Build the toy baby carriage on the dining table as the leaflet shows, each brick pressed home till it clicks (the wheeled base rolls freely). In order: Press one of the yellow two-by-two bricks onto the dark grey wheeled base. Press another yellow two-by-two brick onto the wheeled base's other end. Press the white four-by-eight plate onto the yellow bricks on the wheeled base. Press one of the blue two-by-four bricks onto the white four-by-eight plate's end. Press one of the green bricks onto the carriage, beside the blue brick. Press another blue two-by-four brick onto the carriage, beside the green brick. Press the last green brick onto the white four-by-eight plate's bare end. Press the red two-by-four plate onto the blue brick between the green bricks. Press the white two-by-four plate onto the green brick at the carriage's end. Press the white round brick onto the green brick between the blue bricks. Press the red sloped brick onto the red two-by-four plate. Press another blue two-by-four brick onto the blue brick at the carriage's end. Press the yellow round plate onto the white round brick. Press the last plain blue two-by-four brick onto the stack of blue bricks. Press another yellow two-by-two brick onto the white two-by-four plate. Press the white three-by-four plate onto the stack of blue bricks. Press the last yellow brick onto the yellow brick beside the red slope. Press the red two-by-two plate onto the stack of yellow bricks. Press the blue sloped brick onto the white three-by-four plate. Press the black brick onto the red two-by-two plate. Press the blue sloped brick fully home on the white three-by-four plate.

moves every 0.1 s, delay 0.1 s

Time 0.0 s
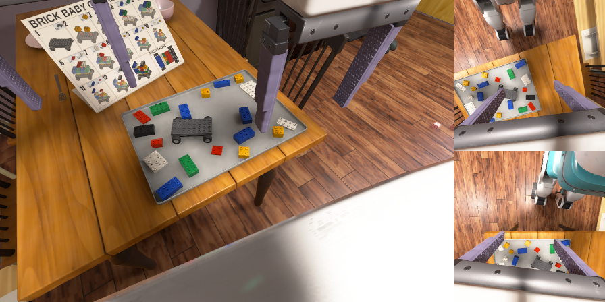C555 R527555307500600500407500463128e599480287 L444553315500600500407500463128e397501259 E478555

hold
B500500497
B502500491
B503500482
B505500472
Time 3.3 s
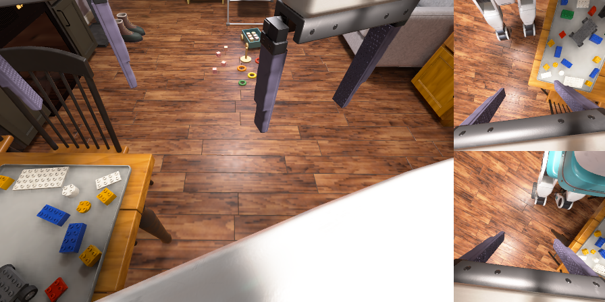C555 R527556307500600500407500463128e600480286 L444553315500600500407500463128e397501260 E478555

R499500500 B508500544
L499500500 B508500552
B509500559
L499500499 B510501565
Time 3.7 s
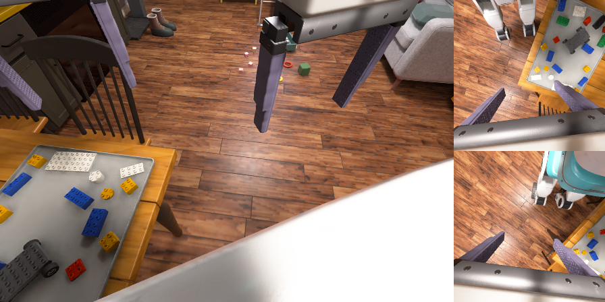C555 R527555307500600500407500463128e599480288 L444553315500600500407500463128e397501259 E478555

B511501570
B512501574
B513501577
B513501579
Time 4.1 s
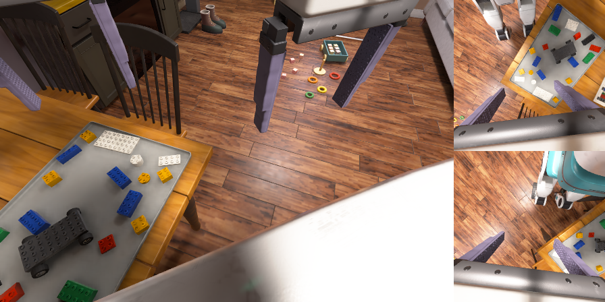C555 R527555307500600500407500463128e601480284 L443553315500600500407500463128e398501261 E478555

R499500500 B513501581
B513501581
B513501581
B513501579
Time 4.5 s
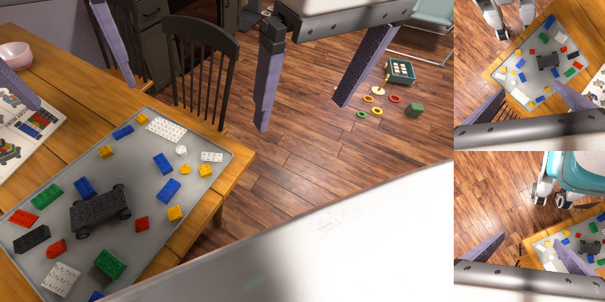C555 R527556307500600500407500463128e601480284 L443553315500600500407500463128e398501261 E478555

B512501577
B512501573
B511500569
B510500564
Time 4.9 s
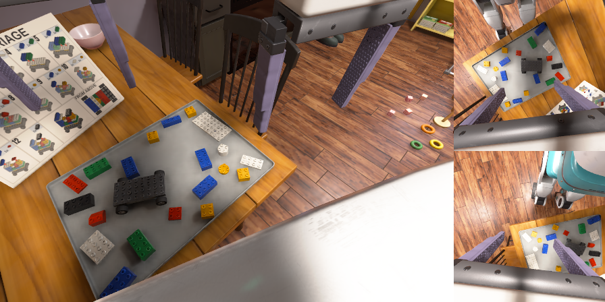C555 R527555307500600500407500463128e601480285 L443553315500600500407500463128e398501261 E478555

R501500500 B509501558
B508501551
B507500544
B506500536
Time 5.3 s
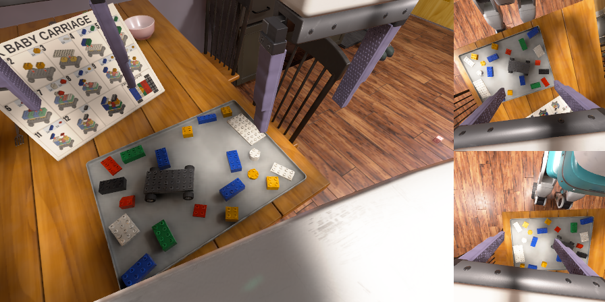C555 R527555307500600500407500463128e601480286 L444553315500600500407500463128e398501260 E478555

R501500500 B505500527
L501500500 B503500518
B501500510
R502500499
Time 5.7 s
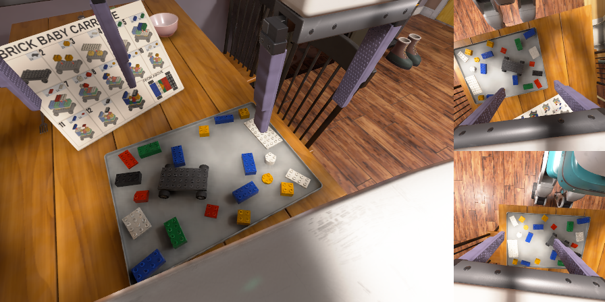C555 R527555307500600500407500463128e599480288 L444553315500600500407500463128e397501258 E478555

hold
R500500500 L500500501
L500500501
hold
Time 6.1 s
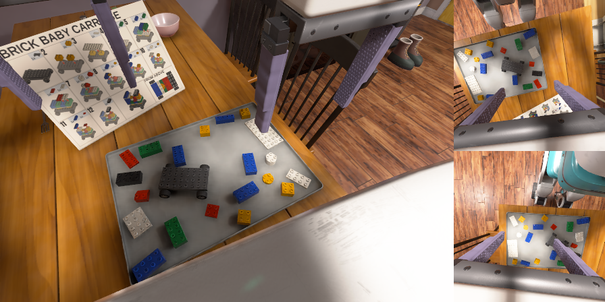C555 R527555306500600500407500463128e599480287 L444553316500600500407500463128e397501259 E478555

hold
E506501
E520505
E532508
E530507
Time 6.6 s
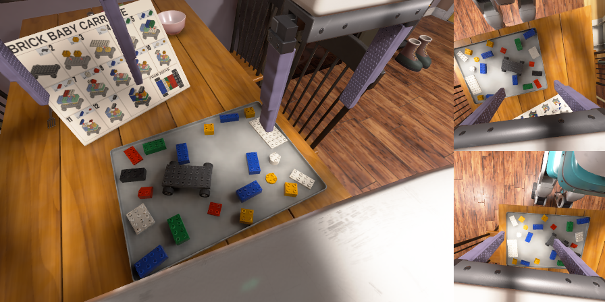C556 R530555305500600500405500468128e602480283 L447553318500600500405500467128e398501263 E481556

hold
hold
hold
hold
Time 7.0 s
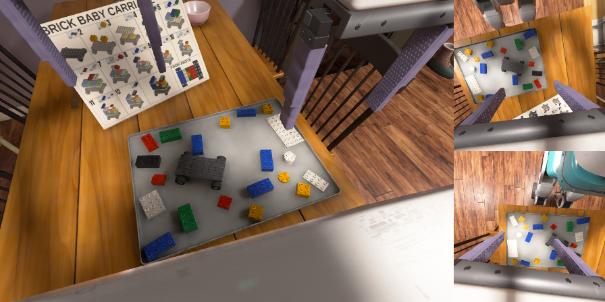C557 R537555303500600500403500476128e606479274 L455553322500600500403500476128e401500272 E486557

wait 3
R501500500
R503500502500502500500
R507501504501506500500
R511501506502510500500
R515502508502513500500
